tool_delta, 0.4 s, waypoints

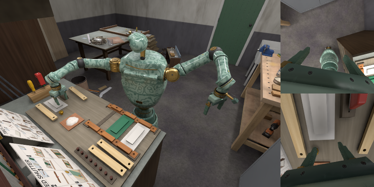R -617 732 854, 1 100 0, 41 0 91, 68. L 466 609 637, 0 100 0, -91 0 -42, 110. Base. Camera 827, 1 61 80, 100 -1 0

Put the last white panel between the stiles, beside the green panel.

R608494516500501520500 L500500500 B500500500
